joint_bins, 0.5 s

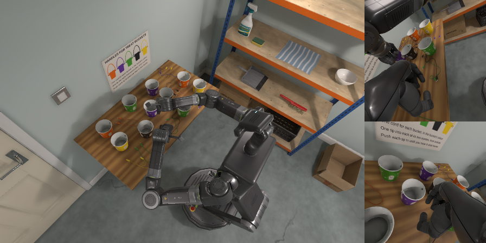R joints 81 9 -70 72 35 -103 100, 616 -51 998, 12 12 -99, 69 -73 0, 11, tips 17 28 107, 17 66 108, 6 43 74, -10 40 66, -22 39 60. L joints 66 37 -48 112 81 -83 0, 424 76 1026, -4 -1 -100, -41 91 0, 11, tips 17 -28 107, 17 -66 108, 6 -43 74, -10 -40 66, -21 -39 60. Torso joints 300. Base. Camera 95 541 2143, 25 -46 -85, -82 -57 7

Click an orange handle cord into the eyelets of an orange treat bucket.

119 102 117 89 119 152 134 30 128 128 128 128 128 128 128 128 128 128 128 128 128 128 128 102 139 125 132 141 139 76 30 128 128 128 128 128 128 128 128 128 128 128 128 128 128 128 128 128 128 128
